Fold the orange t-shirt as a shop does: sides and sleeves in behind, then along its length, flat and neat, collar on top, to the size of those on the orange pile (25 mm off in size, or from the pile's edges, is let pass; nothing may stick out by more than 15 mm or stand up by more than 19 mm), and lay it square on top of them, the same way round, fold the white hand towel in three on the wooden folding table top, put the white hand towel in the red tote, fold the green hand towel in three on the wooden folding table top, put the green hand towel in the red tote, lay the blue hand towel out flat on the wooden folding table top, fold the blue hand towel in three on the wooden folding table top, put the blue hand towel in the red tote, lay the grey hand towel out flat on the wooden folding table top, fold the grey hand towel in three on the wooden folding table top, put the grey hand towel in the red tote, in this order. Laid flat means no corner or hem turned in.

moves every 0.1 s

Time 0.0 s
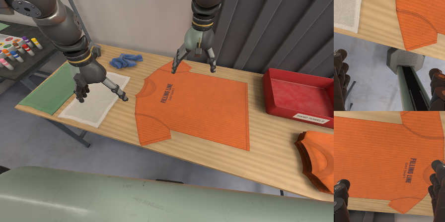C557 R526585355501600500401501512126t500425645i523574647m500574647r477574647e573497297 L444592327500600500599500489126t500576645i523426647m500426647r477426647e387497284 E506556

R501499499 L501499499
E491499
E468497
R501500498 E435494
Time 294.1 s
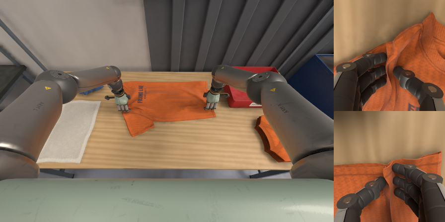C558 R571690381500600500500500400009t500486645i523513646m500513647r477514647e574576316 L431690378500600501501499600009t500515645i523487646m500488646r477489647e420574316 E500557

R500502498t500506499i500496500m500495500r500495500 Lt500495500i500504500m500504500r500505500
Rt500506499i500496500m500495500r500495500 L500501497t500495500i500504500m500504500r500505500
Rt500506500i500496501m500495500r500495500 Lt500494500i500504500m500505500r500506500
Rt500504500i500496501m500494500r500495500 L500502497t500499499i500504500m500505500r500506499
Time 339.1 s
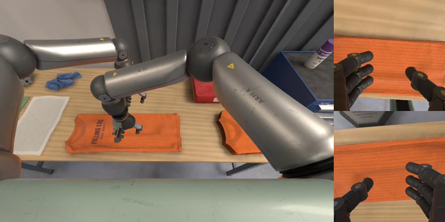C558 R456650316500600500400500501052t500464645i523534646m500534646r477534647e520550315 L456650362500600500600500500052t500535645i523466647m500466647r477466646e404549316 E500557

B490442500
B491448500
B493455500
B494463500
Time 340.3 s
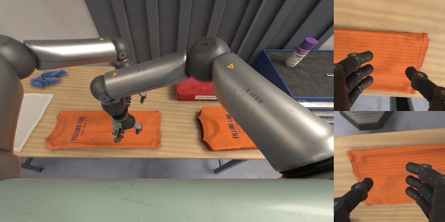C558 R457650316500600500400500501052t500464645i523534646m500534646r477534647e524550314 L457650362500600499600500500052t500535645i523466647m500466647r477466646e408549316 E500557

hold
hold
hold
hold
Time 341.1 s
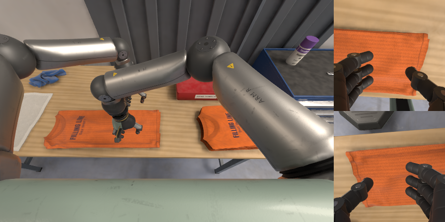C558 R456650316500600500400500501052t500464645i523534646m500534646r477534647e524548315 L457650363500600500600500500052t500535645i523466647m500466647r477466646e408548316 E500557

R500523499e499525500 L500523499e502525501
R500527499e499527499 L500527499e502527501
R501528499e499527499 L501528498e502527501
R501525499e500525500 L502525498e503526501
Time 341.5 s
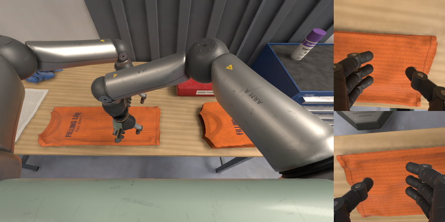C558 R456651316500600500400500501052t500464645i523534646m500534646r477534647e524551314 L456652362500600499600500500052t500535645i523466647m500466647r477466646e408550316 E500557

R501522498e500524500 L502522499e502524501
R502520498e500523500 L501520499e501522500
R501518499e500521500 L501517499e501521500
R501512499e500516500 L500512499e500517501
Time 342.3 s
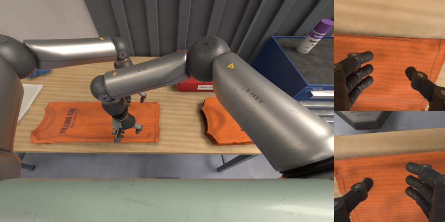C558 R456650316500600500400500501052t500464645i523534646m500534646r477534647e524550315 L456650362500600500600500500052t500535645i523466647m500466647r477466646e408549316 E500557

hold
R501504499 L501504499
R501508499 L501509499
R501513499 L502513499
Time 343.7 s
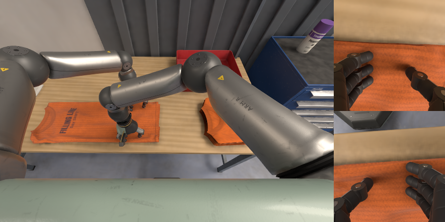C558 R457663316500600500400500500052t500464645i523534646m500534646r477534647e522558313 L457663363500600500600500500052t500535645i523466647m500466647r477466646e411557317 E500557

hold
R501500499 L501501498
R501502499 L501502498
R501502499 L501502499
R501502499 L501502499
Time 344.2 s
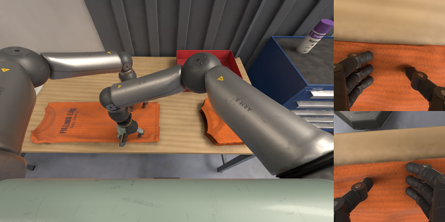C558 R457664316500600500400500500052t500464645i523534646m500534646r477534647e522559313 L457664363500600500600500500052t500535645i523466647m500466647r477466646e411557317 E500557

R501502499 L501502499r500499500
hold
R501501499 Lt500501500
Lm500499500r500499501
R501501499i500500501r500501500 L501502499
R501501499 Li500499500
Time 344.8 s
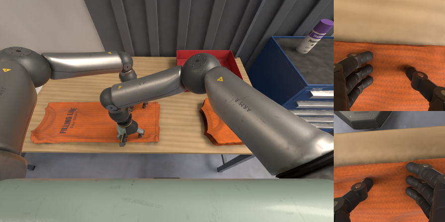C558 R457664316500600500400500500052t500464645i523535646m500534646r477534647e522559313 L457664363500600500600500500052t500536645i523466647m500466647r477466647e411557317 E500557

Rt500499500 Lt500501500
R501501499i500499500m500500501 L500502499
hold
Ri500498500
Rt500503500i500496500m500497500r500497500 Lt500497500i500503500m500503500r500503500
Rt500505500i500494500m500495500r500495500 Lt500495500i500505500m500505500r500505500
Rm500495500 Lr500505500
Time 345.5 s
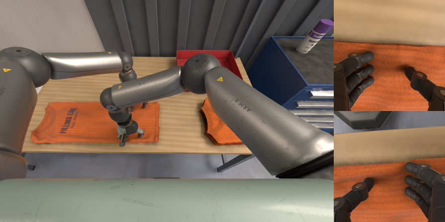C558 R457664317500600500400500500048t500466645i523532647m500531647r477532647e522559313 L457664363500600500600500500048t500534645i523468646m500468646r477468647e411557317 E500557

R502502499t500505500i500494499m500495500r500495500 Lt500495500i500505500m500505500r500505500
Rt500505500i500494499m500495500r500495500 Lt500495500i500505500m500505500r500505500
Rt500505500i500494500m500495500r500495500 L502501499t500495500m500505500r500505500
Rt500505500i500495500m500495500r500495500 Lt500495500i500505500m500505500r500505500
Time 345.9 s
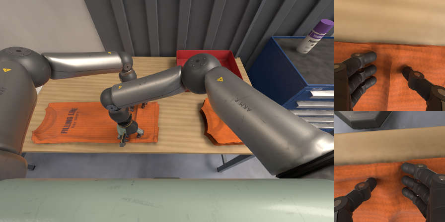C558 R457665317500600500400500500039t500471645i523527647m500527647r477527647e522559313 L457664363500600500600500500039t500529645i523472646m500472646r477473647e411557317 E500557

Rt500505500i500495500m500495500r500495500 Lt500495500i500505500m500505500r500505500
Rt500505500i500494500m500495500r500495500 L501502499t500495500m500505500r500505500
Rt500505500m500495500r500495500 Lt500495500i500505500m500505500r500505500
Rt500505500i500494500m500495500r500495500 Lt500495500m500505500r500505500
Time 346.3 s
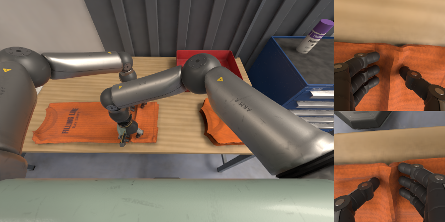C558 R457665317500600500400500500029t500476645i523522647m500522647r477522646e522559313 L457664363500600500600500500030t500525645i523477646m500477646r477477647e411557317 E500557

Rt500505500i500494500m500495500r500495500 Lt500495500i500504500m500505500r500505500
Rt500505500i500494500m500495500r500495500 Lt500495500i500504500m500505500r500505500
Rt500505500i500494500m500495500r500495500 Lt500495500i500504500m500505500r500505500
Rt500505500i500494500m500495500r500495500 L501501498t500494500i500504500m500505500r500505500
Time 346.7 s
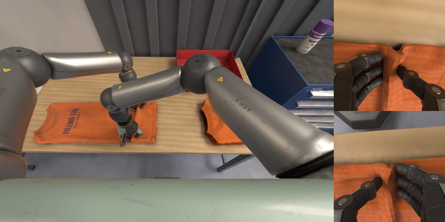C558 R457665317500600500400500500020t500480645i523517647m500518647r477518646e522559313 L457664363500600500600500500022t500521645i523480646m500481647r477482647e411557317 E500557

Rt500506500i500494500m500495500r500495500 Lt500494500i500504500m500505500r500505500
Ri500493499m500495500r500495500 L501502499t500494500i500504500m500505500r500505500
Rt500506499i500493499m500495500r500495500 Lt500494499i500504500m500505500r500505500
Rt500507499i500493499m500495500r500495500 Lt500494499i500505500m500505500r500506500
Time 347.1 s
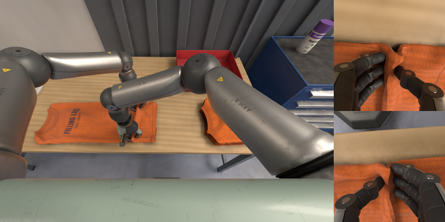C558 R457664317500600500400500500012t500484646i523511647m500513647r477513647e522559313 L457664363500600500600500500014t500516646i523484646m500485647r477486647e411557317 E500557

Ri500494500m500494500r500495500 Lt500494499m500506499
Rt500501500i500494500m500494500r500494500 Lt500499499i500505500m500507499r500506499
R502502499i500494499m500493499r500494499 Li500505500r500507499
R502502499t500501499i500493499m500499499r500493499 Li500505500m500501499
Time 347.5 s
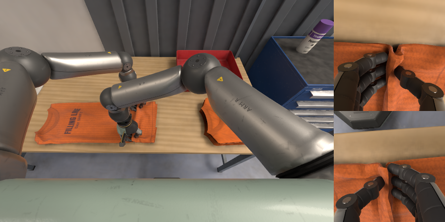C558 R457664317500600500400500500009t500484646i523506647m500510648r477509647e522559314 L457664363500600500600500500011t500516645i523488647m500488647r477491647e411557317 E500557

Ri500494499r500493499 Li500505500r500506500
L502501498t500499500i500506500r500506500
Ri500496499r500493499 Li500506499r500504499
Rt500508497i500496498m500496499r500496498 Li500507499r500501498
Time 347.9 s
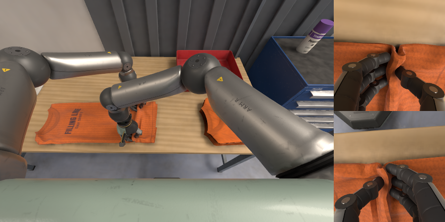C558 R457664317500600500400500500010t500483646i523503647m500510647r477505647e522559313 L457664363500600500600500500013t500518646i523493647m500487646r477494648e411557317 E500557

Rt500515494i500493496m500493497r500493496 L501502499i500507499r500501499
R502501499t500520491i500490495m500490496r500491495
Lt500494498i500503499m500501500r500503499
Lt500488496i500506497m500505499r500507498
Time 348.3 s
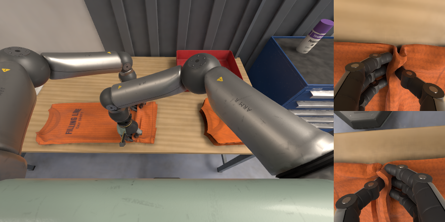C558 R457664317500600500400500500007t500485645i523502646m500509646r477504646e522559313 L457664363500600500600500500012t500518646i523495648m500488646r477494647e411557317 E500557

R502502499 Lt500482492i500509495m500508497r500510496
Lt500481492i500509495m500508497r500510496
Lm500507497
L501501499
L501502499i500506498
R501502498
hold
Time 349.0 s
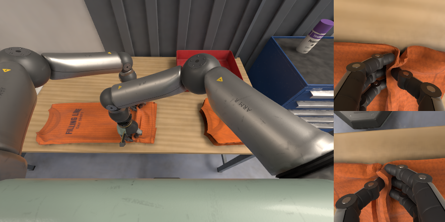C558 R457665317500600500400500500007t500485645i523502646m500509646r477504646e522559313 L457664363500600500600500500004t500511644i523499645m500490646r477497646e411557317 E500557

hold
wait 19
R501497498500500501500 L500497500500500501500
R501491498 L500492500
R501485498500500502500 L500485500500500502500r500507497
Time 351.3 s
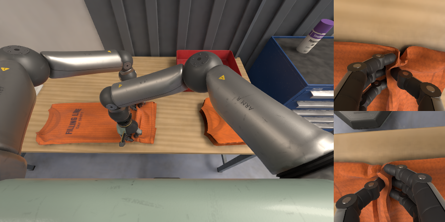C558 R457663316499600500400499500007t500486645i523501646m500510646r477504646e523558314 L457663363499600500600501500003t500510643i523501645m500489646r477498646e411556317 E500557

R500479497499500503500 L499479500500500503500
R499477498500500504500 L499477500500501505500i500504498
R499477499500500505500 L499477500500500506500
R499477499500500506500 L499477500500500506500m500509497r500506497e511482505
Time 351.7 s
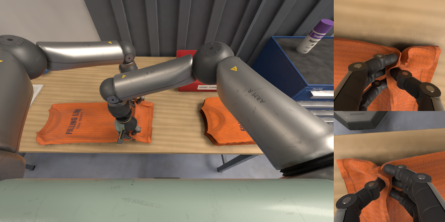C558 R456653316492600500400492500007t500486645i523500646m500510647r477504646e528554316 L456653363492600500600508499003t500510643i523502644m500489646r477499646e413551318 E500557

R499477499500501507500 L498478499500500506500e514476504
R499478499500501507500 L498478499500500507500t500487494e516476504
R499478499500500507500 L498477499500500507500e520476504
R498478499500500507500 L499477499500500507500e520476503
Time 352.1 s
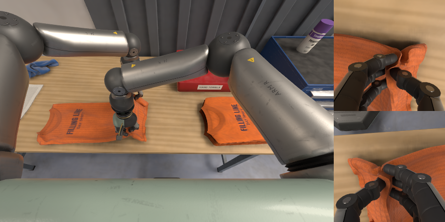C558 R455643316482598500402482501007t500486645i523500646m500510647r477504646e536550319 L454643363482598500598518499003t500509643i523503644m500488646r477499646e418540319 E500557

R498478499500500507500 L498477499500500507500r500507497e520478502
R498478499500500507500 L498478499500500507500e518482501
R498478499500500506500 L498478499500500507500e518482500
R499482498499500505500 L499482499500500506500e517485500
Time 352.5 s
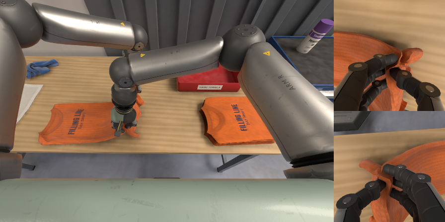C558 R453635316474596500404474501006t500487644i523500645m500511647r477504646e543547320 L453635363474596500596526499003t500509643i523503644m500488646r477499646e425530319 E500557

R500487498499500504500 L499487499500500504500e514489500
R501493499500500502500 L500493499
Li500503499
hold
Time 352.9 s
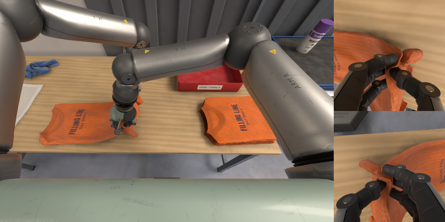C558 R453632316470595500405470501006t500487644i523499645m500511647r477504646e545546321 L453631363470595500595530499003t500509643i523503644m500488646r477499646e428527319 E500557

hold
hold
hold
hold
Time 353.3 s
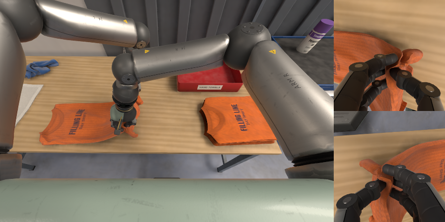C558 R453632316470596500405470501006t500487644i523499645m500511647r477504646e545546321 L453632363470596500596530499003t500509643i523503644m500488646r477499646e428527318 E500557

hold
hold
hold
hold
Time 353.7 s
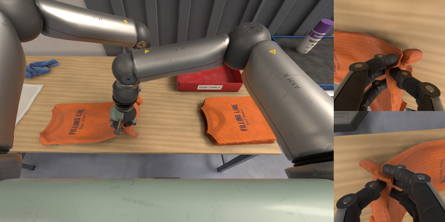C558 R453632316470596500404470501006t500487644i523499645m500511647r477504646e545546321 L453632363470596500596530499003t500509643i523503644m500488646r477499646e428527318 E500557

hold
hold
R500499499500500501500 L501499499500500501500
R500499499500500503500 L500499499500500503500
R500500498500500505500 L500500498500500506500
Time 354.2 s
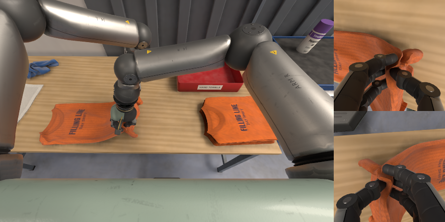C558 R453632316468595500405468500006t500487644i523499645m500511647r477504646e547547321 L453632363468595500595532499003t500509643i523503644m500488646r477499646e429527319 E500557

R500501498500500509500 L501501498500500509500e527501503
R501501499500500512500 L500501498500500511500e537500503
R501501499501500512500t500515493 L500501500500500512500
R501502499501500512500 L500503499500500513500
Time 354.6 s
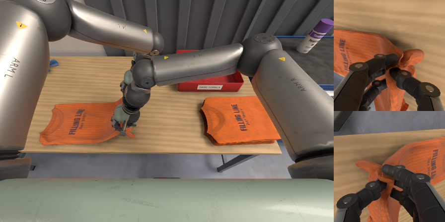C558 R451632316453588500412453500006t500488644i523498645m500512647r477504646e556552322 L452633363453588500588547499003t500509643i523503644m500488646r477499646e441527320 E500557

R501505499500500511500 L501506498500500512500
R502507499500500509500e523516498 L503507499501500509500e532513500
R505510499500500505500e516512498 L505509498e526508499
R507513498500500502500e512510498 L507511498e519508499
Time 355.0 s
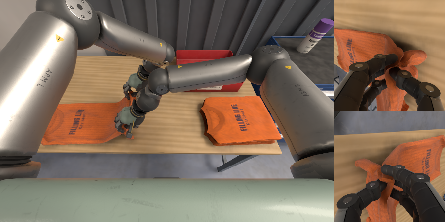C558 R453636316444583500417444500006t500488644i523497644m500512648r477504646e565559321 L453636363443582500582557500003t500509643i523503644m500488647r477499646e454531320 E500557

R509513498 L509512499500500500500e515513500
R512512499 L511512499e514518501
R515511499 L514511499e515517500
R516509499 L516509499
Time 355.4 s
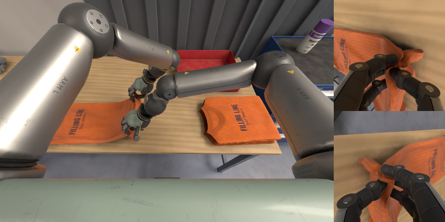C558 R458641315444583500417444500006t500488644i523497644m500512648r477504646e570563320 L458641363443582500582557499003t500509643i523503644m500488647r477499646e460537320 E500557

R517507499 L517507499
R518507499 L517506498
R518507499 L518507498
R518507498 L517507499
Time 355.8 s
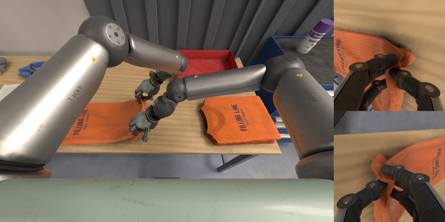C558 R466645315443582500418443500006t500489644i523497644m500512648r477504646e577565318 L466645363443582500582557499003t500509643i523503644m500488647r477499646e466542318 E500557

R517508499500501499500 L516508499
R516508499500500498500 L516508499500500498500
R515509499500500497500 L516509498500500497500
R515510499500500497500 L515509499501500497500
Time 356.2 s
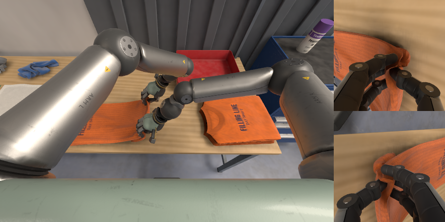C558 R473649315446584500416446500006t500489644i523497644m500512648r477504646e583566317 L473649363446584500584554499003t500509643i523503644m500488647r477499646e472547317 E500557

R515510499500500496500e506498499 L514509499501500496500
R514509499500500496500e504496500 L513508499500500496500
R511507499 L510507499500500497500
R509506499500500498500 L509506498
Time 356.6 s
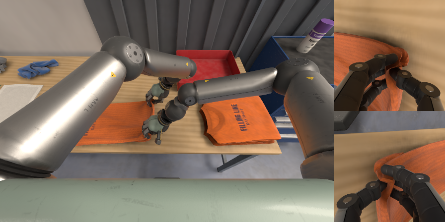C558 R478653315449586500414449500006t500488644i523497644m500512647r477504646e585565316 L479653363449586500586551499003t500509643i523503644m500488646r477499646e474550316 E500557

R505503499 L505503498500500499500
hold
hold
hold
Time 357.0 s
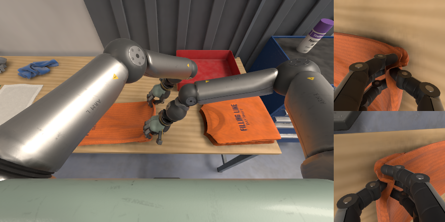C558 R480654315450587500413450500006t500488644i523497644m500512647r477504646e586565316 L480654363450587500587550499003t500509643i523503644m500488646r477499646e475551315 E500557

hold
hold
R499499499 L498499499
R498499499
hold
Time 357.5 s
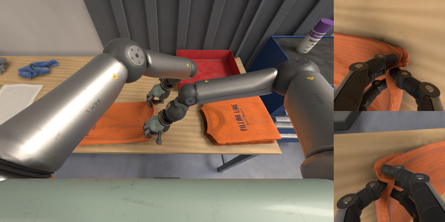C558 R479654315450587500413450500006t500488644i523497644m500512647r477504646e585565316 L480654363450587500587550499003t500509643i523503644m500488646r477499646e475551315 E500557

hold
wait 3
R502501499 L501500499
R504503499500500499500 L503502499500500499500
R507505499500500498500 L506504498500500498500
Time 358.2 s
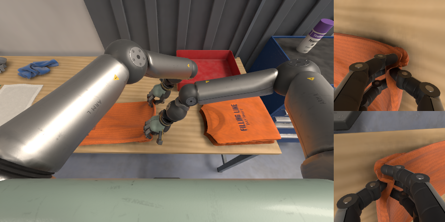C558 R480654316451587500413451500006t500488644i523497644m500512647r477504646e586565316 L481654363450587500587550499003t500509643i523503644m500488646r477499646e476552315 E500557

R508506499500500497500 L507505498501500497500
R509507499500501497500 L508506498501500497500
R509507499501501497500 L508506498500499497500
R510507499500500497500 L509506499500500497500
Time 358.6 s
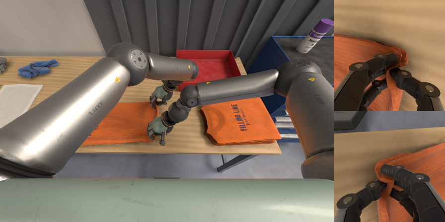C558 R484657316454589500411454501006t500488644i523496644m500512647r477504646e587566315 L484657363453588500588547500003t500509643i523503644m500488646r477499646e477554315 E500557

R509506499500500497500 L509506499500500497500
R509506499500500497500 L509506498500500497500
R509506499500500497500 L508506498500500497500
R507505499 L506505499501500497500
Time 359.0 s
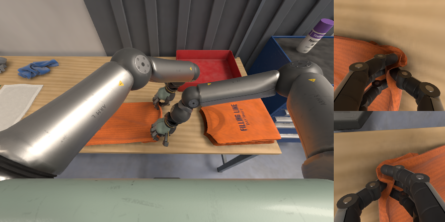C558 R489660316458591500409458501006t500488644i523496644m500512647r477504646e588566315 L489660363458591500591542500003t500509643i523503644m500488646r477499646e478556314 E500557

R505504499500500498500 L504503499
L502501499500500499500
R500500499 Lm500510497
L499500498t500487494
